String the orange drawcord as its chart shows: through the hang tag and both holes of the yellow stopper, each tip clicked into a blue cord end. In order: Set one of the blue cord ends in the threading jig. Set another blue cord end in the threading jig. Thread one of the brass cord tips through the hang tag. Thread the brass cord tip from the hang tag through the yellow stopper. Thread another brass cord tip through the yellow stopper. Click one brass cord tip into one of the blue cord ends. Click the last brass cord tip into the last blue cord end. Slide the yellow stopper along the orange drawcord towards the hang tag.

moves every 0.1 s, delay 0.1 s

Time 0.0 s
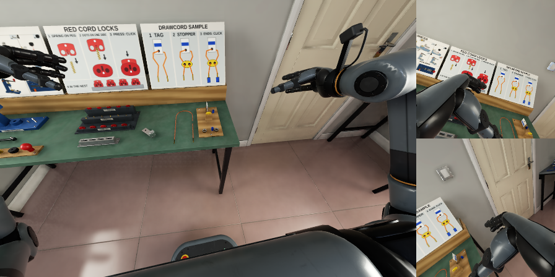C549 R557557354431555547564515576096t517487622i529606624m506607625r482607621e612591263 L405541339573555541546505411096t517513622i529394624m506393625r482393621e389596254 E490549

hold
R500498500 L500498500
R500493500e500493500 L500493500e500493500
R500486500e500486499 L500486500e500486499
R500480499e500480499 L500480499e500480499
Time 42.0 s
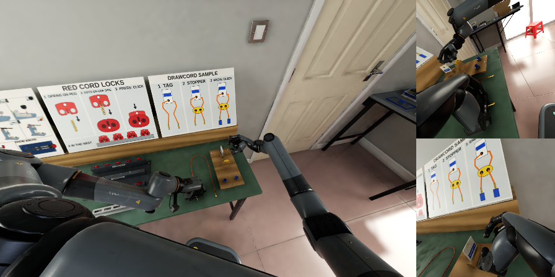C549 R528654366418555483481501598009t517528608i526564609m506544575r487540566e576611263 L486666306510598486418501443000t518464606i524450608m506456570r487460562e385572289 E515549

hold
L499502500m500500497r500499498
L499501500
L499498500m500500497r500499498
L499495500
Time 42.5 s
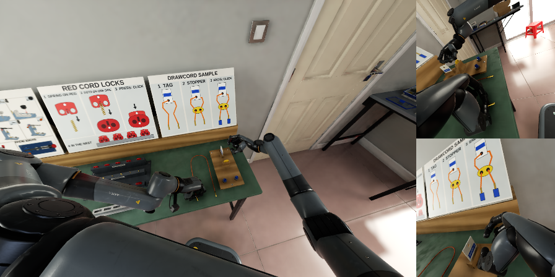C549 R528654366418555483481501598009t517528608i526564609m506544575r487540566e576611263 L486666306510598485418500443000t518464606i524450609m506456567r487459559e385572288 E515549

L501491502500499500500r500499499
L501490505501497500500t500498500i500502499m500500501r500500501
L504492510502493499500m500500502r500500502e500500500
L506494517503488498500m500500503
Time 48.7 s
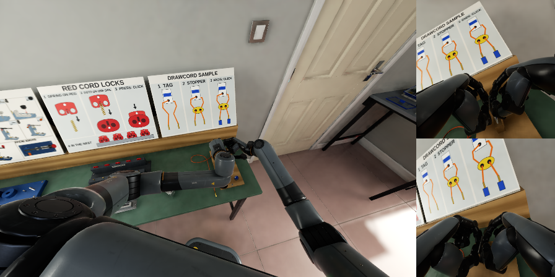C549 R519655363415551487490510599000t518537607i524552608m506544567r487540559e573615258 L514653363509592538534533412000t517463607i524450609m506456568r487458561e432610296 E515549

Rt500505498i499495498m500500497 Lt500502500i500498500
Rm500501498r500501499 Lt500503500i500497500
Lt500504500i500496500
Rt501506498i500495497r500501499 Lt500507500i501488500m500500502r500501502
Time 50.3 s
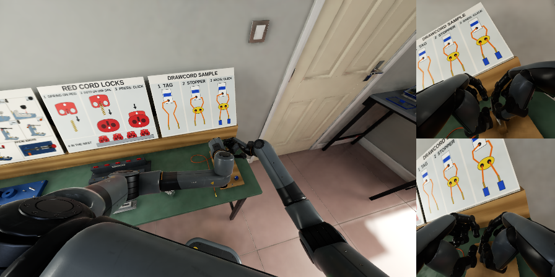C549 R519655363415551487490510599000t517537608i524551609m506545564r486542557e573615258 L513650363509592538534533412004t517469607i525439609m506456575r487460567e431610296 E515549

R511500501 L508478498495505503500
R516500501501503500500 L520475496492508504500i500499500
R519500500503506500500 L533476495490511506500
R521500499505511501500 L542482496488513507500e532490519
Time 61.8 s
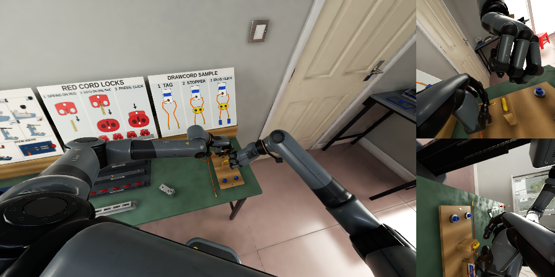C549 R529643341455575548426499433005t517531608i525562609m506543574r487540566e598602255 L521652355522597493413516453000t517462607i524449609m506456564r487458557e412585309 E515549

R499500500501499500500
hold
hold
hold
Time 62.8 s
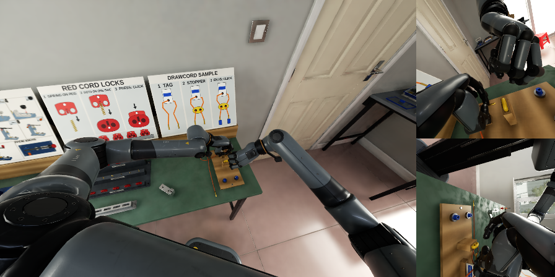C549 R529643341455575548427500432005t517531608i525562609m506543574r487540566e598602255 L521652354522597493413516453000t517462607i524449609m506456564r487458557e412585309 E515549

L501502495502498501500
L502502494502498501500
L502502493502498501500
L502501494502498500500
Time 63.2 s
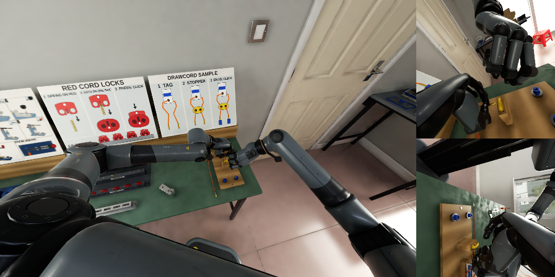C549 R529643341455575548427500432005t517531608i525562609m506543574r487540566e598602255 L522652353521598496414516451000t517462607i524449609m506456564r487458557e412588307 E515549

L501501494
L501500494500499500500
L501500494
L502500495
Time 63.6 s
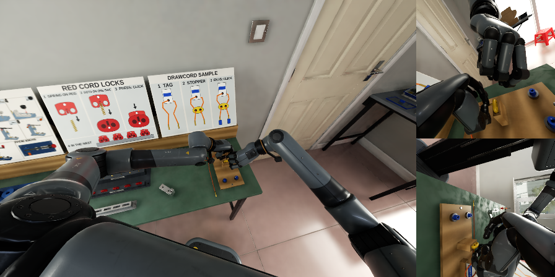C549 R529643341455575548427500432005t517531608i525562609m506543574r487540566e598602255 L522653350520598497415516449000t517462607i524449609m506456564r487458557e411591304 E515549

L502500496
L501500496
hold
hold
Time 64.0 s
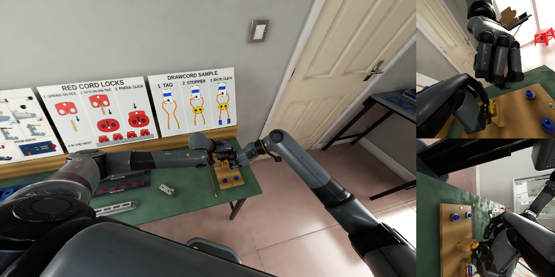C549 R529643341455575548427500432005t517531608i525562609m506543574r487540566e598602255 L523653348520598497415516450000t517462607i524449609m506456564r487458557e411592304 E515549

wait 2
Lt501496498m500499500r500499500
Lt500500499i500499498m500500504r500501503
Lt500505500i501493499m500501509r500501505
Lt500507501i501490500m500500508r500503507
Lm500500506r500502507
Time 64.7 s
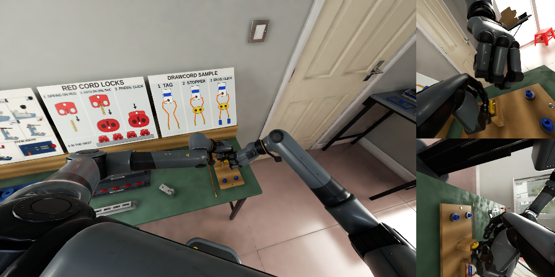C549 R529643341455575549427500432005t517531608i525562609m506543574r487540566e598602255 L523653348520598497415516450000t517464607i525445608m506457570r487459561e411592304 E515549

Lm500500503r500500505
Lm500500502
hold
hold
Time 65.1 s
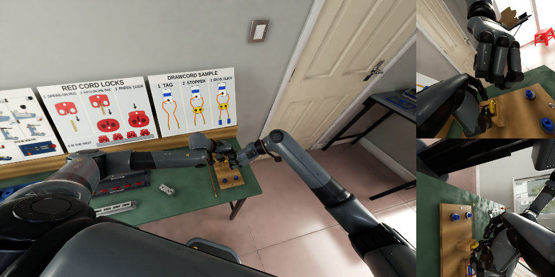C549 R529643341455575548427500432005t517531608i525562609m506543574r487540566e598602255 L523653348520598497415516450004t517468608i525439609m506456575r487460566e411592304 E515549

Lt501501500
hold
L500501500501499501500
L500501501502498502500
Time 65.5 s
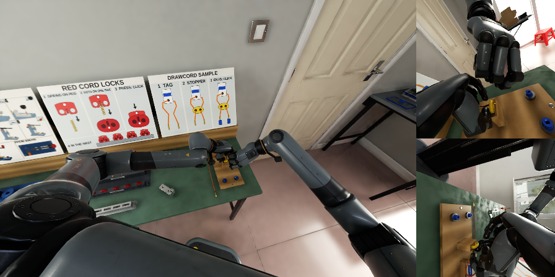C549 R529643341455575548427500432005t517531608i525562609m506543574r487540566e598602255 L523653348520598498415516449004t517468607i525439609m506456575r487460567e411592304 E515549

L500502503504497502500
L500503505505496503500
L500503505505495503500
L500503505506495503500
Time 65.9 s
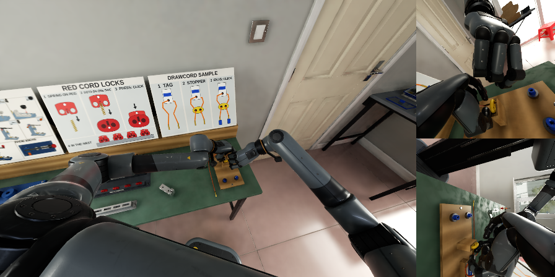C549 R529643341455575549427500432005t517531608i525562609m506543574r487540566e598602255 L522654350516599504417516446005t518469607i525439609m506456575r487460567e413596301 E515549

L499503505506495503500
L499502503505496503500t500499500
L500501503503497502500
L500501502502498501500
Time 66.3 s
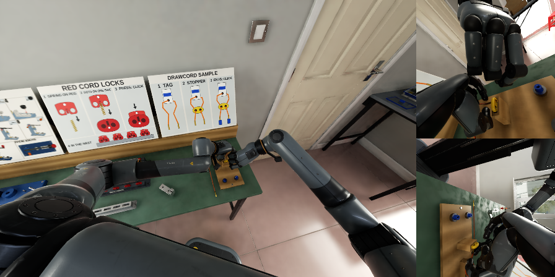C549 R529643341455575548427500432005t517531608i525562609m506543574r487540566e598602255 L522655352512599512420517442005t518469607i525439609m506456575r487460567e414599299 E515549

hold
hold
hold
hold
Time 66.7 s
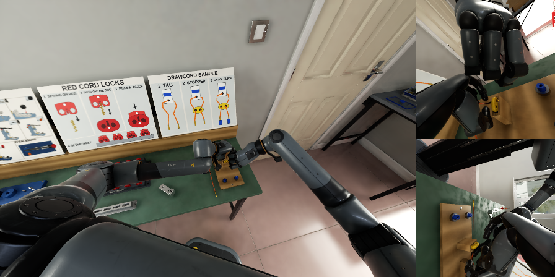C549 R529643341455575549427500432005t517531608i525562609m506543574r487540566e598602255 L522655353511598514421517441004t518468607i525439609m506456575r487460567e415600299 E515549

Lt500499500i500502500
Lt499496500i499505500
hold
Lt500496500i500505500
Lt500497500i499505500
Lt500497500i499505500
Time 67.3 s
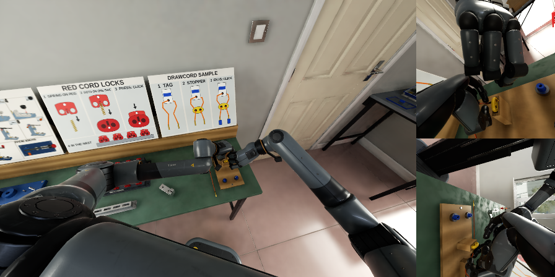C549 R529643341455575549427500432005t517531608i525562609m506543574r487540566e598602255 L522655353511598514421517441000t517464608i525445609m506456575r487460567e415600299 E515549

Lt500497500i500505500
Lt500496500i499505499
Lt500496500i499505498
Lt500495499
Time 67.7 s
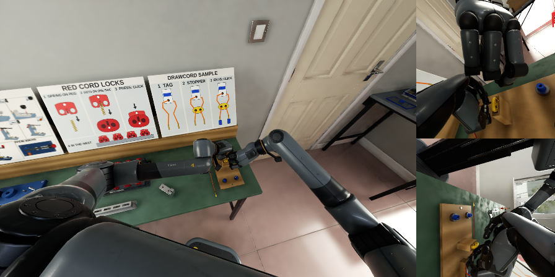C549 R529643341455575548427500432005t517531608i525562609m506543574r487540566e598602255 L522655353511598514421517441000t517462608i524449610m506456575r487460567e415600299 E515549

Lt501497498i500503498
Lt501495497i500505496m500500498r500500498
Lt501493496i499508495m500500497r500500497
Lm500500497r500500497
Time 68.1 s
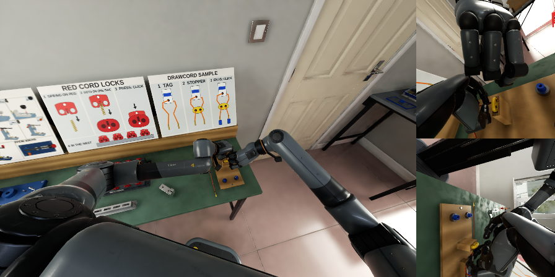C549 R529643341455575548427500432005t517531608i525562609m506543574r487540566e598602255 L522655353511598514421517441000t517461608i524449610m506456574r487459566e415600299 E515549

Lm500500497r500500497
Lm500500497r500500497
Lm500500497r500500497
Lm500500497r500500497
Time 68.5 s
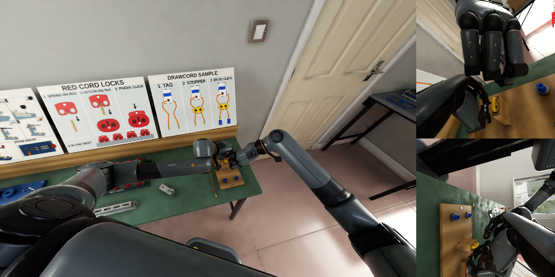C549 R529643341455575549427500432005t517531608i525562609m506543574r487540566e598602255 L522655353511598514421517441000t517461608i524450610m506456570r487459562e415600299 E515549

L500499499m500500497
L501499498m500500497r500499497
L501499497m500500497
L500499496m500500497
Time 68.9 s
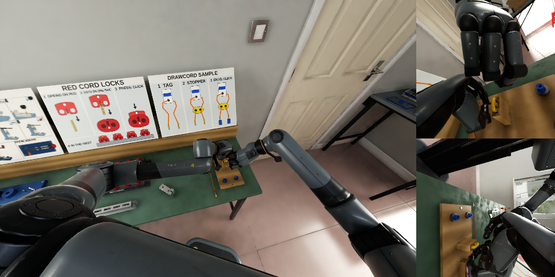C549 R529643341455575548427500432005t517531608i525562609m506543574r487540566e598602255 L522655352511598514421517441000t517461608i524450610m506456566r487459558e415601298 E515549

L500499496m500499498r500499499
L500499496
L501498496r500499499
L501498496t501494497i499506496
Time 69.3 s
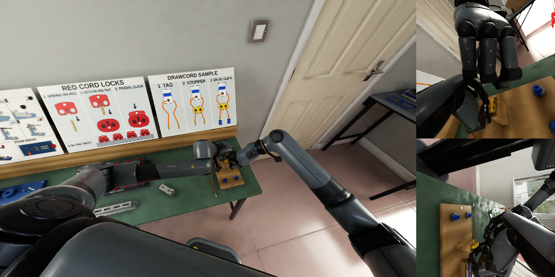C549 R529643341455575548427500432005t517531608i525562609m506543574r487540566e598602255 L522654351511598514421517441000t517461608i524450610m506455564r486458557e414601298 E515549

L501499496t501496498i500504497
L500500496t501497498m500500502r500500501
Lt502496498r500501502
Li500505497
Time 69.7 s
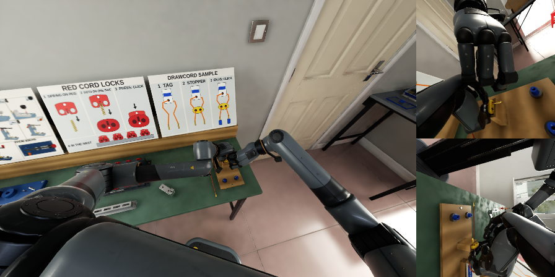C549 R529643341455575548427500432005t517531608i525562609m506543574r487540566e598602255 L522654349511598514421517441000t516461608i524449609m506455565r486457557e414601297 E515549

Lt502495498
Lt502494497i500506496m500500499r500499499
Li499507496
Lt502493497m500500498
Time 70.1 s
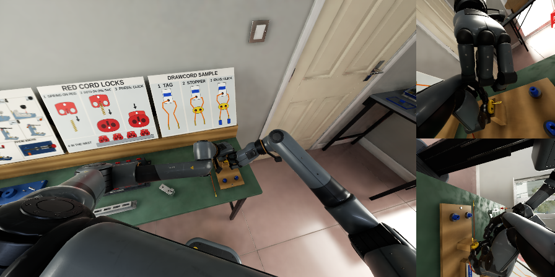C549 R529643341455575548427500432005t517531608i525562609m506543574r487540566e598602255 L522654349511598514421517441000t516461608i524449609m506455565r487458558e414601298 E515549

Lr500500499
hold
hold
L500501501
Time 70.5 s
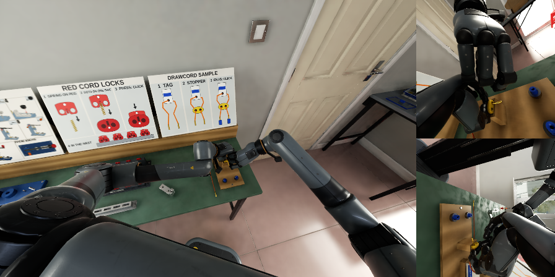C549 R529643341455575549427500432005t517531608i525562609m506543574r487540566e598602255 L522654349511598514421517441000t516460608i524450609m506455563r486457556e414601298 E515549

L500501502
hold
hold
hold
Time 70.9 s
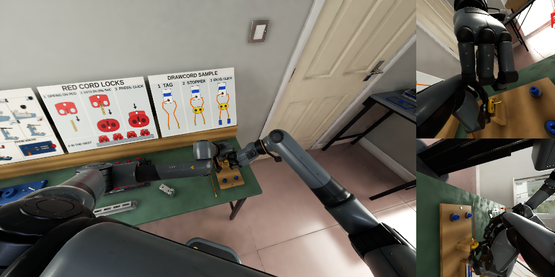C549 R529643341455575549427500432005t517531608i525562609m506543574r487540566e598602255 L522654350511598513421517441000t516460608i524450610m506455563r486457556e414601298 E515549

Lt502495497i500506496m500500501r500500501
Lt502500499i500499498m500501504r500501504
Lt501506500i501492499m500502508r500501505
Lt501508501i501489500m500500506r500503507
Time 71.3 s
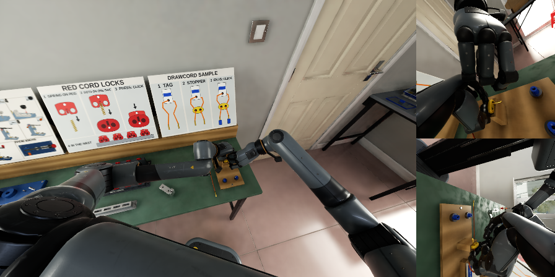C549 R529643341455575549427500432005t517531608i525562609m506543574r487540566e598602255 L522654350511598514421517441000t516461607i524449609m506456566r487458559e414601298 E515549

L500500500t501509501i501490500m500500506r500502507
Lt501508501i500495500m500500505
Lt501507501i500499500
Lt502506501
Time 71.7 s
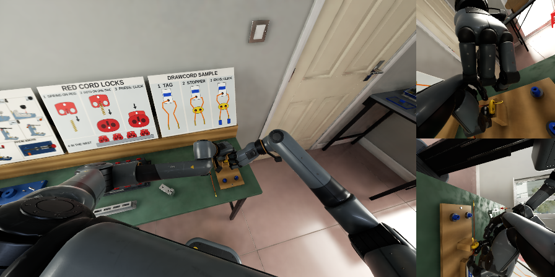C549 R529643341455575548427500432005t517531608i525562609m506543574r487540566e598602255 L522653350511598514421517441003t516467607i525438608m506456573r487460566e414601298 E515549

hold
hold
R500500499500501500500
R499500499499503499500 Lt502503502
R498500498498507499500 L500501498500500500500
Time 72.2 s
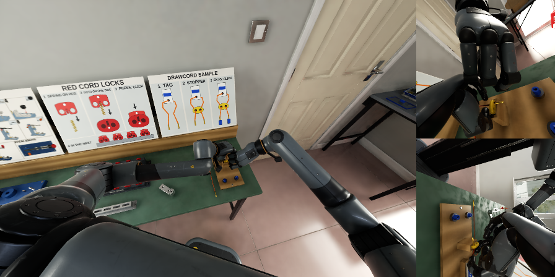C549 R529643341456575549426500433005t517531608i525562609m506543574r487540566e598602254 L522653350511598513421517441005t517469606i525439609m506457575r487460567e414601298 E515549

R496500497496512499500 L500500498
R495501496495516499500 L500497499t502503502
R495501496495517499500 L500493499
R495501495495518499500 L498491500501500499500
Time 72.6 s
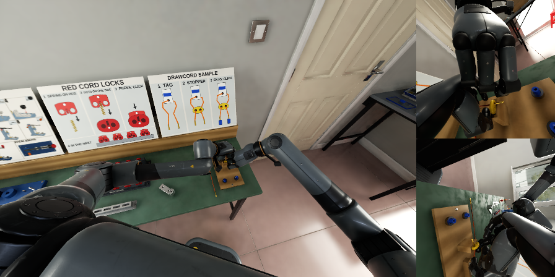C549 R527644340467579551415498448005t517531608i525562609m506543574r487540566e599604250 L522652350511599513421516442007t518471608i525439609m506457575r487460567e414600298 E515549

R495500496495518499500 L495491502501501497500t499498499
R495501496495518500500 L490494503502502494500
R494501497494518499500 L482497504504502489500t499497499
R494501497494518499500 L476500503505503485500
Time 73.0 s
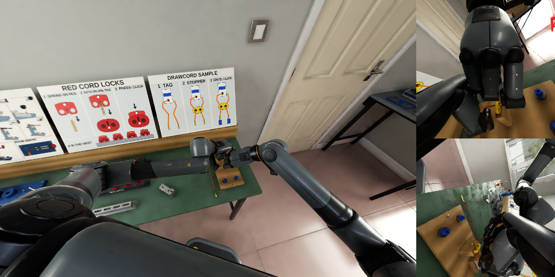C549 R526645338482584552404496473005t517531608i525562609m506543574r487540566e598607245 L519649351518597516421523444006t518470608i525439609m506457575r487460567e407599295 E515549

R494501497495518499500 L472503503506504483500
R496501497496515499500 L472504504506504483500
R497500498497510499500 L473504504506504483500
R499500499498506500500 L477503503505504485500
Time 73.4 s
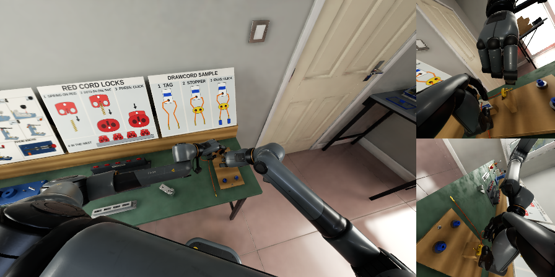C549 R525645337495587549400497495005t517531608i525562609m506543574r487540566e596610243 L510650353538590521426544449005t518469608i525439609m506457575r487460567e400600285 E515549

L483503502503502490500
L491502502502501494500
L497501501
hold
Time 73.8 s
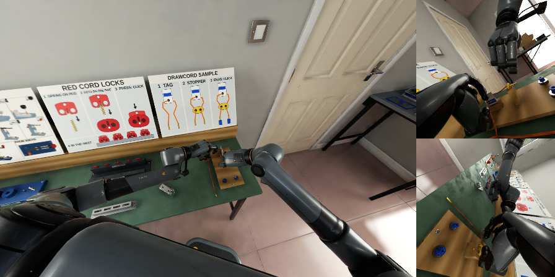C549 R524645337497588547400496501005t517531608i525562609m506543574r487540566e595610242 L503650354554581524432558455004t518469608i525439609m506457575r487460567e397601278 E515549

hold
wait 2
R500503501t500501500i500499500
R500507503t501504499i500497499m500500499r500500499
R500512505t500501500i500499500m500501500r500500501
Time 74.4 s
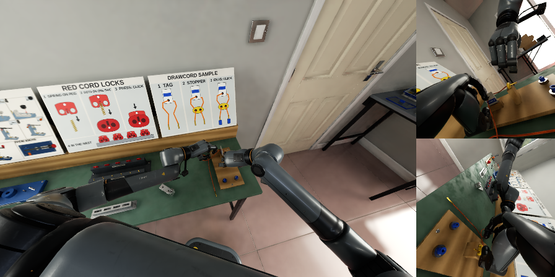C549 R524645337497588547400497501005t517531608i525561609m506543574r487540566e595611242 L503650354554581524432558455004t518469608i525439609m506457575r487460567e397601278 E515549

R500514507m500500501r500500501
R500514507500499500500m500500501
R500512506
R500509504
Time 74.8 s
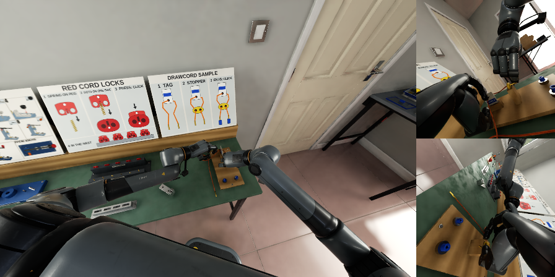C549 R524652340497588547400497500003t517533608i525560608m506544575r487540567e593611244 L503650354554581524432558455004t518469608i525439609m506457575r487460567e397601278 E515549

R499506503
R499504502
R500502502
hold
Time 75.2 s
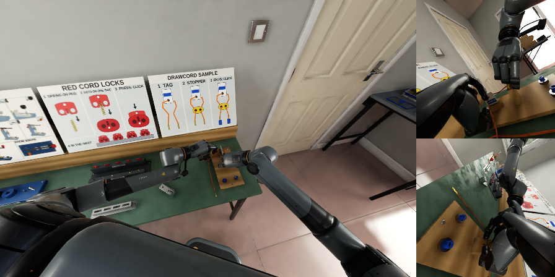C549 R524654341497588547400497499003t517532608i525560608m506544575r487540567e592611245 L503650354554581524432558455004t518469608i525439609m506457575r487460567e397601278 E515549

R500500500
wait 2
Rt500505500i500496501
hold
Rt500505500i499495500
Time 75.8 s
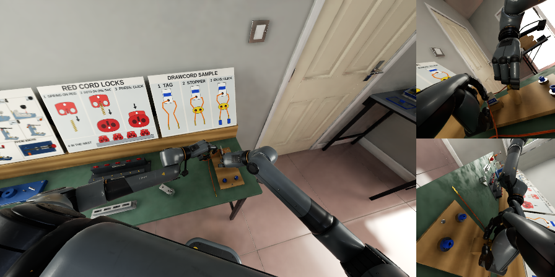C549 R524654341497588547400497499002t517533608i525559609m506544575r487540567e592611245 L503650354554581524432558455004t518469608i525439609m506457575r487460567e397601278 E515549

Rt500503500i499494500
Rt500503500i499494500
Rt500503500
Rt500501500i500499499
